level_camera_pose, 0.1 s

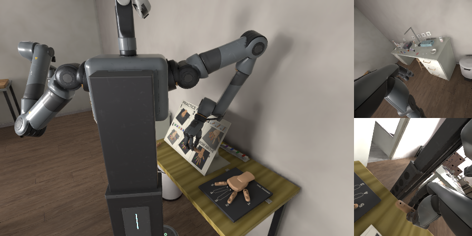R 85 539 829, -1 100 -1, -74 -1 -67, 11, tips 17 32 123, 25 59 125, 6 61 124, -13 42 56. L -662 275 1028, 0 100 0, 10 0 -99, 96, tips 17 13 122, 29 -106 123, 6 -107 125, -18 -107 121. Base. Camera 716, 0 42 91, 100 0 0
R521635457499600499426499433011t500500500i500500500m500500500r500500500 L334569507500600500510500401096t500500500i500500500m500500500r500500500 B500500500

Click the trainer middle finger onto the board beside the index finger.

R521635457499600499425499434000t505529488i499483493m500485493
